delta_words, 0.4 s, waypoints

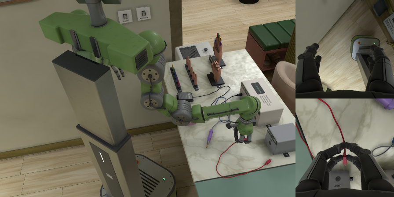R 349 1161 838, -3 100 -1, -13 0 99, 0, tips 18 -4 146, 18 5 148, -18 10 145, -18 -12 145. L -358 1124 1420, 0 100 0, 80 0 -60, 126, tips 18 74 147, 18 -74 147, -18 -74 147, -18 74 147. Base. Camera 1227, -8 70 71, 99 11 0

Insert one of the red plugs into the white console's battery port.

R right 29 up 1 away 133 tipleft 2t500530480i500456464m500461473r500539473 L right 0 B500500500
